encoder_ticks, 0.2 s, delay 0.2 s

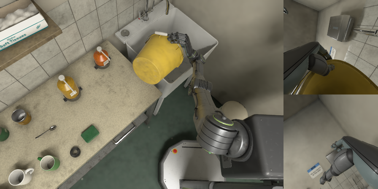R joints 78 14 98 51 -63 75, 681 56 1751, 1 100 -7, 92 2 39, 114, tips 18 -13 147, 25 124 148, 5 125 149, -15 125 145, -33 123 122. L joints 44 -3 25 56 97 -89, 756 344 1097, 14 99 2, -32 7 -94, 2, tips 17 -48 147, 22 -73 149, 4 -62 150, -14 -66 146, -33 -64 130. Torso joints 928. Camera -52 543 2111, 38 -3 -92, 3 -100 5
2931,2209,3159,2631,1333,2898,114,18,-13,147,25,124,148,5,125,149,-15,125,145,-33,123,122,2550,2013,2327,2688,3147,1034,2,17,-48,147,22,-73,149,4,-62,150,-14,-66,146,-33,-64,130,928

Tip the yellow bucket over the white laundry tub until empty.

2932,2209,3158,2630,1333,2897,114,18,-13,147,25,124,148,5,125,149,-15,125,145,-33,123,122,2549,2013,2328,2696,3146,1034,0,18,-77,133,23,-46,138,6,-54,146,-13,-59,143,-33,-64,130,928
